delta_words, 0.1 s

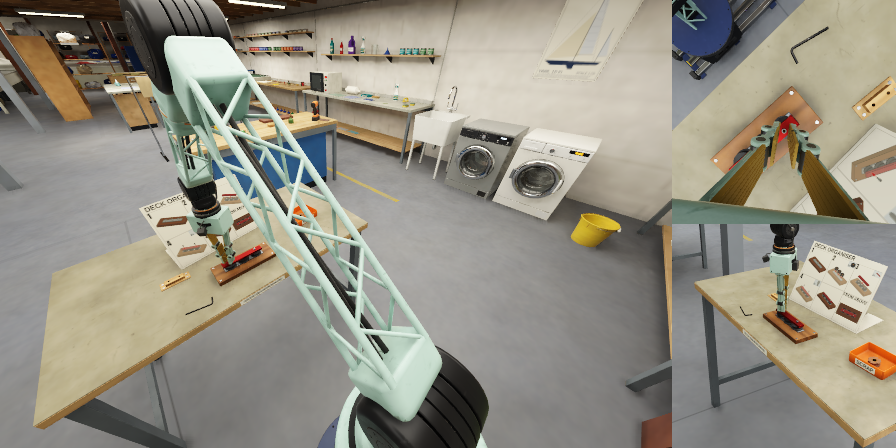R -458 690 659, -1 100 0, -99 -1 13, 17. Base. Camera 769, 0 61 79, 100 0 0

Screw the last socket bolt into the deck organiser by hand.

R right 0 ccw 20 B500500500
